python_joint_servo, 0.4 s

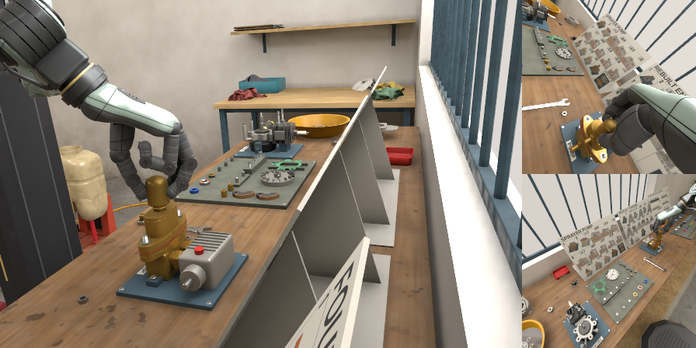R joints 47 36 69 37 -97 -74, 585 -361 152, 0 0 -100, 82 57 0, 23, tips 20 34 148, 31 76 150, 7 77 150, -13 50 70. Torso joints 739. Base. Camera 936 -872 363, -32 89 -32, 95 31 -7
arm.servo_j([0.823, 0.635, 1.198, 0.644, -1.697, -1.297])
arm.gripper.move(0.023)
arm.move_thumb(0.020, 0.034, 0.148)
arm.move_index(0.031, 0.076, 0.150)
arm.move_middle(0.007, 0.077, 0.150)
arm.move_ring(-0.013, 0.050, 0.070)
torso.move(0.739)
base.move(0.000, 0.000, 0.000)

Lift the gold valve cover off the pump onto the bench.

arm.servo_j([0.823, 0.638, 1.232, 0.647, -1.725, -1.275])
arm.gripper.move(0.008)
arm.move_thumb(0.023, 0.067, 0.135)
arm.move_index(0.029, 0.059, 0.144)
arm.move_middle(0.007, 0.060, 0.142)
arm.move_ring(-0.013, 0.051, 0.068)
